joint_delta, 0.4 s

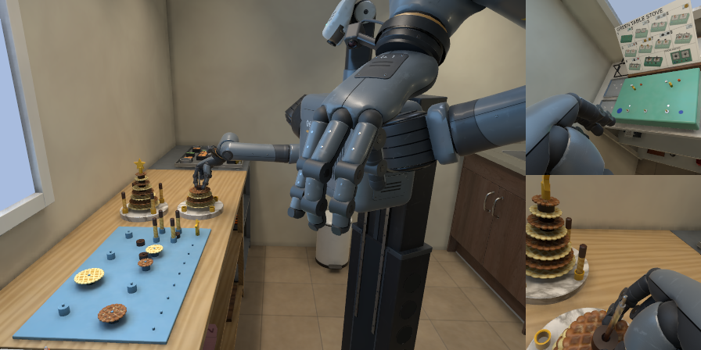R joints -43 37 38 114 38 -56 58, 282 -665 112, 30 16 -94, 35 -94 -4, 12, tips 17 26 123, 25 64 125, 6 45 63, -14 43 57. L joints 80 139 -62 114 -71 72 -160, 393 441 476, 0 0 -100, -94 -34 0, 96, tips 17 13 122, 29 -106 123, 6 -107 125, -18 -107 121. Torso joints 740. Base. Camera 599 706 596, -38 -87 -30, -92 40 1

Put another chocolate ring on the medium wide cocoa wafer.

R503497499502489495512498i500500500m500500500r500500500 B500500500
